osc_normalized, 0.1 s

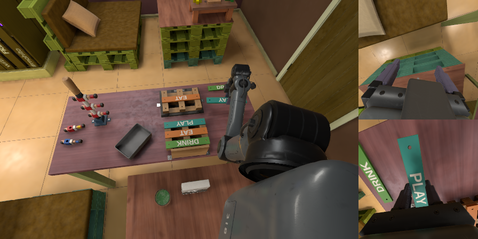R 99 -681 82, 0 0 -100, -34 94 0, 37. L 608 250 111, 0 0 -100, 0 -100 0, 94. Base. Head -71 60. Camera 182 -62 829, 16 -47 -87, -94 -33 0

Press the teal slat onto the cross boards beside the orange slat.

[0.155, -0.002, 0.004, -0.006, 0.000, 0.009, 0.70, 0.000, 0.000, 0.000, 0.000, 0.000, 0.000, -1.00, 0.000, 0.000, 0.000, 0.000, 0.000]
